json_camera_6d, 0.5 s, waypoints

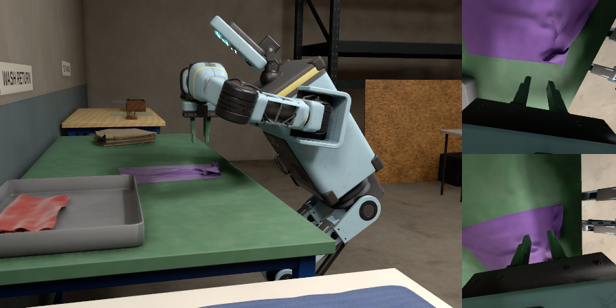R -120 -75 1715, -1 99 16, 97 -3 23, 33. L -101 -49 1486, -1 98 17, 97 -3 24, 32. Base. Camera 339, 1 -99 -17
{"right": {"position": [-0.120, -0.075, 1.715], "rotation": [-0.234, -0.158, 0.959, 0.972, -0.032, 0.232], "gripper": 0.033}, "left": {"position": [-0.101, -0.049, 1.486], "rotation": [-0.246, -0.173, 0.954, 0.969, -0.029, 0.244], "gripper": 0.032}, "base": [0.000, 0.000, 0.000]}

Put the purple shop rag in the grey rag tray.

{"right": {"position": [-0.307, -0.056, 1.681], "rotation": [-0.263, -0.163, 0.951, 0.965, -0.029, 0.262], "gripper": 0.030}, "left": {"position": [-0.251, -0.019, 1.463], "rotation": [-0.299, -0.171, 0.939, 0.954, -0.040, 0.297], "gripper": 0.029}, "base": [0.000, 0.000, 0.000]}
